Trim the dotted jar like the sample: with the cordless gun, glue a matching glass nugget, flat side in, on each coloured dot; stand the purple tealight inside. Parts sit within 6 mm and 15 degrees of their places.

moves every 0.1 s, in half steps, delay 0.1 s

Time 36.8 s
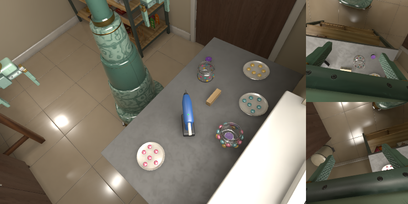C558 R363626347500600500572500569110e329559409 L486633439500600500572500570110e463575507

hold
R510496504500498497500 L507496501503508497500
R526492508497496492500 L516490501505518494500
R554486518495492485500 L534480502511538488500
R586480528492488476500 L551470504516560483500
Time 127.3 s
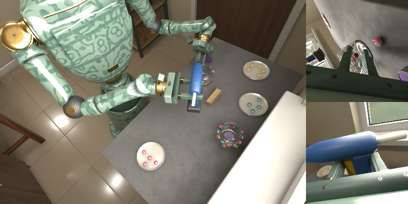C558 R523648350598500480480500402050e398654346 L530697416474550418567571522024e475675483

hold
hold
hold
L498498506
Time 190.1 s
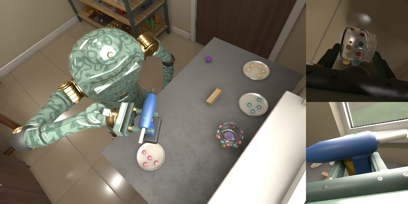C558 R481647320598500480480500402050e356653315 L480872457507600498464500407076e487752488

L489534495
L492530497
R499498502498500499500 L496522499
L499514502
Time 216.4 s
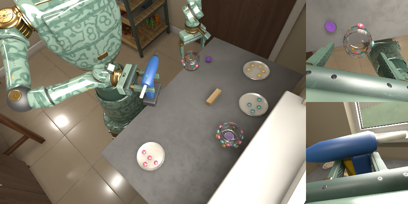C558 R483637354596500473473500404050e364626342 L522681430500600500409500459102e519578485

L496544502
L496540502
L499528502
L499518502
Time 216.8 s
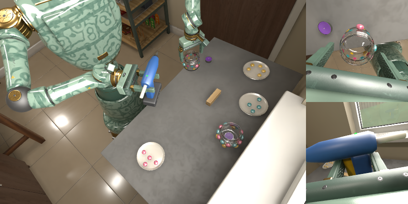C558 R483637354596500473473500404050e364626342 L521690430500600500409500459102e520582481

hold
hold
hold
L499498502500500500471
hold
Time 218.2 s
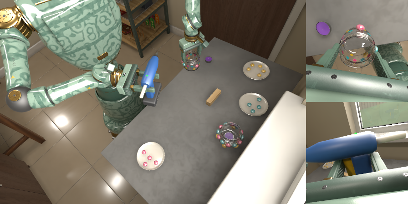C558 R483637354596500473473500404050e364626342 L521691430500600500409500459077e521584480

L500486500
L498482499
L497484500
L499486502
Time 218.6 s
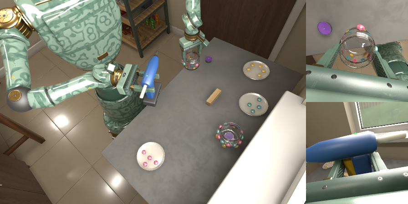C558 R483637354596500473473500404050e364626342 L521689430500600500409500459077e520582481

hold
hold
hold
B501500500
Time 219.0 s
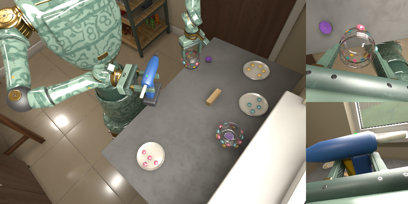C558 R483637354596500473473500404050e364626342 L521688430500600500409500459077e520581481

B504500500
B509500500
B514500499
B518500499
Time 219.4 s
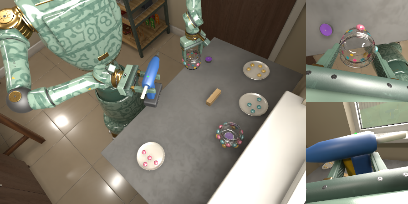C558 R484637352596500473473500404050e365626340 L522688428500600500409500459077e521581480

B521501499
B523501499
B524501499
B524500499
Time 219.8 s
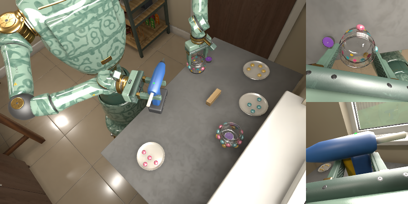C558 R490637345596500473473500404050e369626333 L528688420500600500408500460077e526581473

B524500499
B523500499
B520501499
B517501499
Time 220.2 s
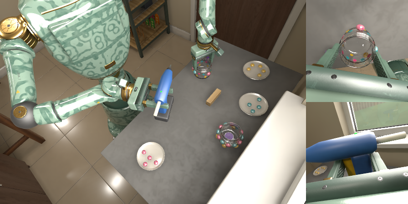C558 R495637336596500473473500404050e375626325 L534688412500600500408500460077e532581464

B513500499
B508500500
L497496501
hold
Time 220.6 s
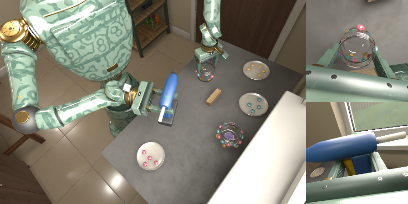C558 R498637332596500473473500404050e378626321 L537688408500600500408500460077e536581459

hold
hold
hold
hold
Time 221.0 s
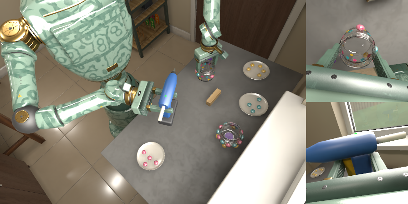C558 R498637332596500473473500404050e378626321 L537688408500600500408500460077e536581459

hold
L504498501500510500500
L510500500500524500500
L516504499500540500500
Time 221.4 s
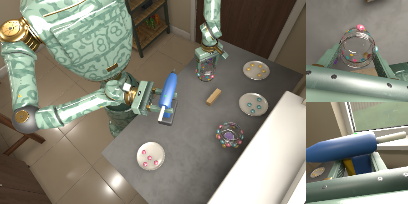C558 R498637332596500473473500404050e378626321 L537688408500600500406500465077e536581459

L521508498500550500500
L521510498500548500500
L516510499500538500500
L510506500498522499500
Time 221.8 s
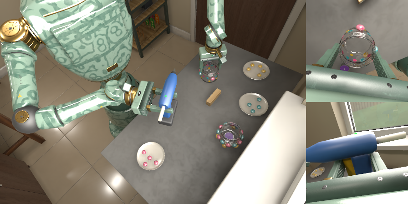C558 R498637332596500473473500404050e378626321 L541690407500600500400500497077e536583458

L503504499
hold
L499500502500500500523
hold
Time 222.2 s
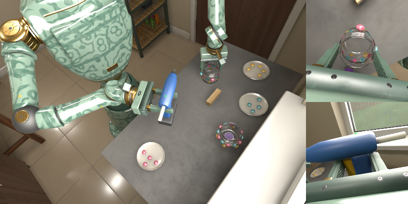C558 R498637332596500473473500404050e378626321 L542691407500600500400500504079e537584457

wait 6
L497498501
hold
hold
hold
L499488502
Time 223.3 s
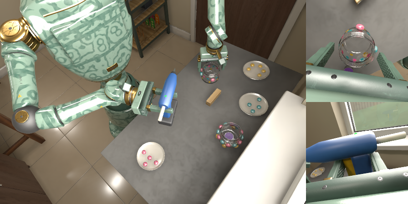C558 R498637332596500473473500404050e378626321 L542691407500600500400500504100e537584457

L503474502
L523454506498496496500
L547440513494492491500
L579434523489484485500
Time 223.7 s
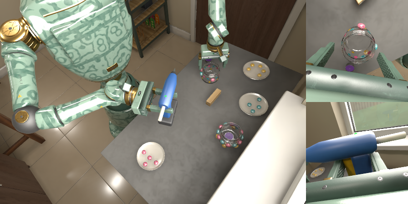C558 R498637332596500473473500404050e378626321 L544686408501600499400501503100e536581460

L603438534484478481500
L613444544480476479500e490504585
L616448550480472476500e488516584
L615452559480470476500
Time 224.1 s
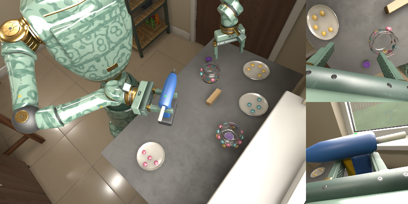C558 R498637332596500473473500404050e378626321 L564673414514598489402513488100e534578476

L613458565477466477460
L601474569471460478460
L583496567469458479460e478556575
L563518553465456481500e480546554
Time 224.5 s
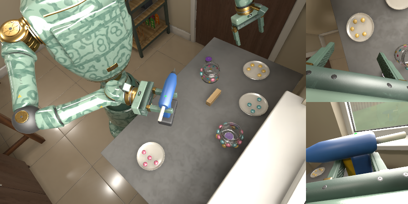C558 R498637332596500473473500404050e378626321 L588664427533592477411523461100e531586494

L543534529462456484500e487540533
L512562482459462489473e494582520
L485584437458468493500e494640508
L474592407465478498500e486676485
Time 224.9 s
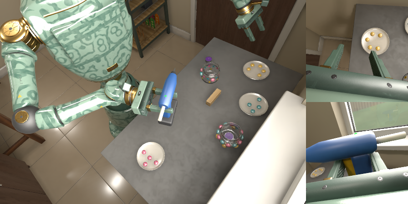C558 R498637332596500473473500404050e378626321 L598671432551579467430516430052e528598502

L479578403474488499500e482660463
L485552422484496499500
L489536459493498500500
L497516486
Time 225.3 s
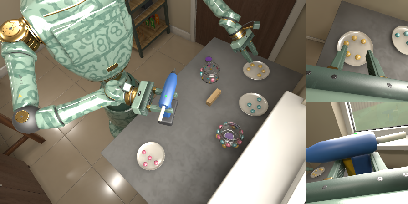C558 R498637332596500473473500404050e378626321 L593688414555572457438501422044e525630497

L499506497498500499500
hold
hold
L497506501500500500480
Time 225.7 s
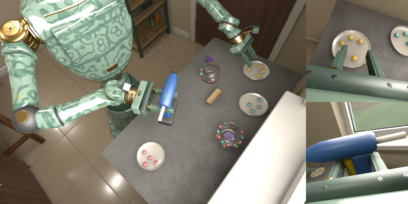C558 R498637332596500473473500404050e378626321 L593690412555571456438500422044e525633495

L497516501
L499530502
L499538502498498499500
L499540502
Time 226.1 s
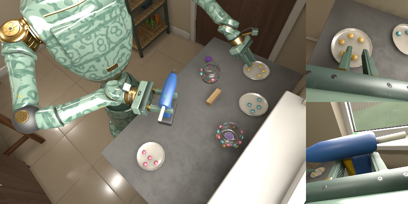C558 R498637332596500473473500404050e378626321 L593694412555571456438500422024e524635494

L497534501
L497522501
L499512502
L500506500
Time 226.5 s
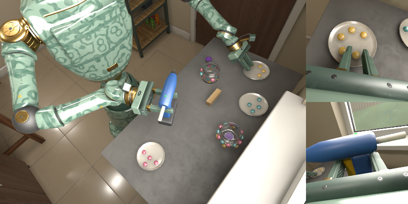C558 R498637332596500473473500404050e378626321 L593701412556570457439500421024e522640492

hold
hold
L499498502500500500491
hold
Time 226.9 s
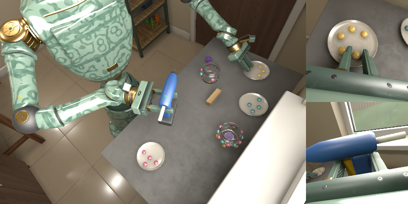C558 R498637332596500473473500404050e378626321 L593702412556570457439500421024e522641492

hold
hold
L497498501500500500497
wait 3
L500490500
L500476500
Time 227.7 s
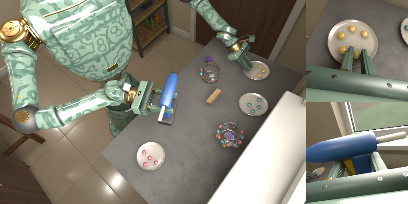C558 R498637332596500473473500404050e378626321 L593702412556571457439500421017e522641492

L496450499498496506500
L487428498497490512500
L471412492494478527500
R499498502 L452404489489466544500
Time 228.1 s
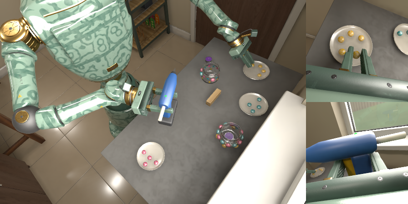C558 R498637332596500473473500404050e378626321 L592693412554572458442496419017e524635494

R507502507 L426408484484452559500
R518506517500498500500 L404416480481440574500
R532512527500496500500 L389422477480434583500
R548518536500494500500 L383424473479430587500
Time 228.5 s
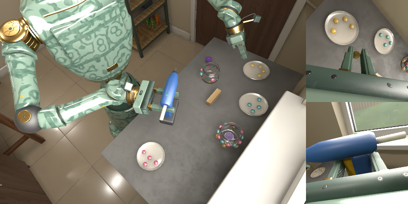C558 R500638334596500473473500404050e380627322 L577674409535586464478470407017e528626495

R565526547500494500500 L379426471478430589500
R572530554500494500500 L379422471477428591500
R568528554500494500500 L381420469477430591500
R554524545500494500500 L384420467477432586500
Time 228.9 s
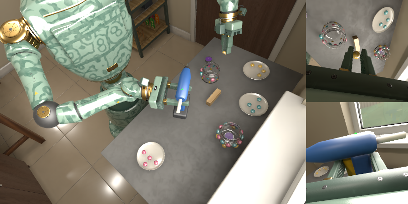C558 R513643343597500477477500403050e393632328 L552658403497590457548464420017e528626492

R537516530 L400430463481440574500
R524508519500498500500 L418444461485454560500
R510504510502498501500 L441464459489472541500
L463480462493486522500
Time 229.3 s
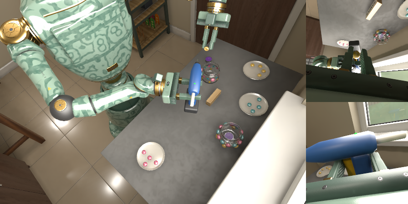C558 R522647350598500480480500402050e402634335 L531644396475575439589492454017e524638489

L479492471497494508500
L488498482
L496500492
L497498498
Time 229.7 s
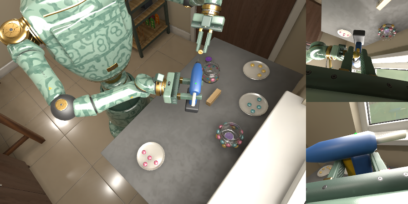C558 R523648350598500481481500402050e402634335 L526641390472571435592500461017e524642484

hold
hold
L498500496
L496500492
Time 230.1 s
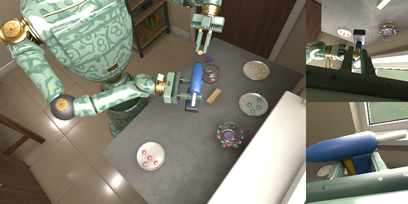C558 R523648350598500481481500402050e402634335 L526641389472571435592500460017e524642483

L493498485
L491498482
L492498483
L495498487
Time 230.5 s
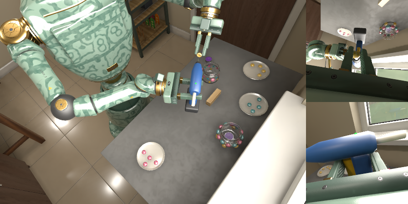C558 R523648350598500481481500402050e402634335 L524641386472571435592500460017e525642481

hold
hold
hold
L500500500
R499498502500500500490 L501500498
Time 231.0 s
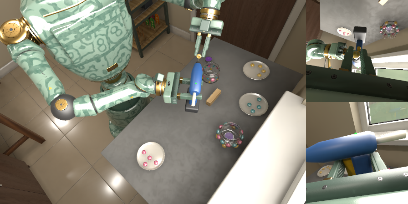C558 R523648350598500481481500402050e402634335 L524641385472571435592500460017e525643479

R499498502500500500490
R499496502500500500490
R499496502500500500490
R499498502500500500490
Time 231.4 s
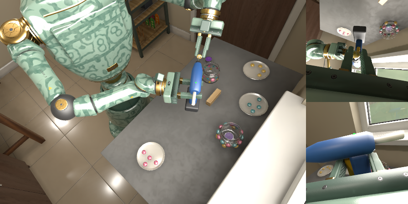C558 R523648350598500481481500402045e402634335 L524642384472571435592500460017e525643479

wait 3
R500498500498500499510 L502500508
R500498500498500499504 L506504519
L515516535499500502500
L523532552495498504500e469518549
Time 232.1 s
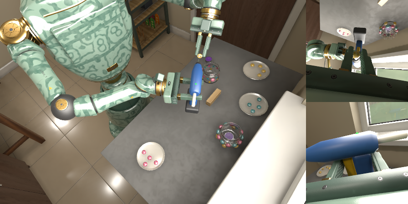C558 R523648350598500481481499402055e402634335 L525642386472571435592500460017e525643480

L530552566494496505500e451530564
L536570575495494504500e441534569
R497498501 L539582580496492502500
L540588583497490501500
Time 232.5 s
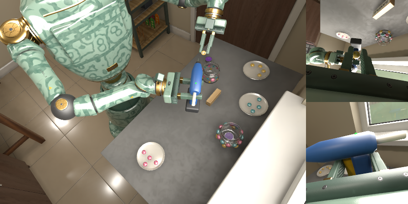C558 R523648350598500481481499402050e402634335 L531652399471567431593501462018e515648493

L540592583500488500500
L541590582504486498500
L539584578507484497500
L535576570509486497500
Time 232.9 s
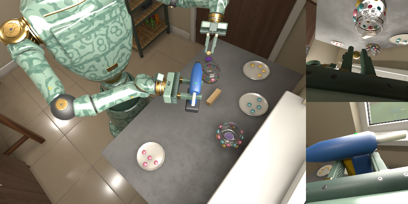C558 R523648350598500481481499402050e402634335 L540671416477566429595501470018e503652504

L525556551509490497500
L516536533507494497500
L506516516504496498500
L501504506
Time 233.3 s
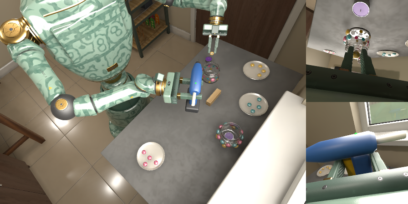C558 R523648350598500481481499402050e402634335 L546683427484570431597501478017e498653509

hold
hold
L499512497
L499530494
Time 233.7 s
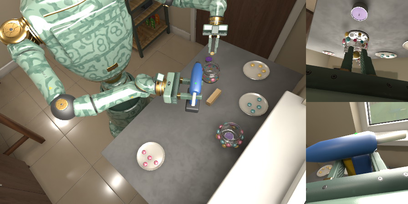C558 R523648350598500481481499402050e402634335 L547684428485571431598500478017e497653509

L500552490500502500500e492522480
L500568486
L498568482500502500500
L498556479
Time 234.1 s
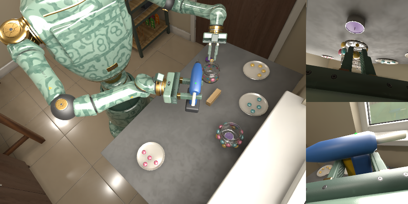C558 R523648350598500481481499402050e402634335 L547696425484571431597501477017e496657505

L496534478
L494516477501500498500
L494506484
L497500491
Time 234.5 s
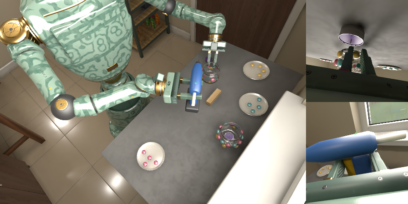C558 R523648350598500481481499402050e402634335 L546703420484571432597500477017e496660501

L497498493
L497498493
L497498493
L498498496498500499507
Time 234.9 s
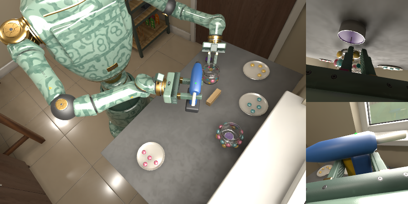C558 R523648350598500481481499402050e402634335 L546703419484571432597500477017e496660500

hold
L498498499
hold
L499498497
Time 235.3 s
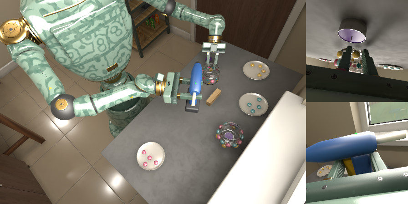C558 R523648350598500481481499402050e402634335 L546703418484571431597499477024e496661499

hold
L498498499
hold
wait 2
L501498506
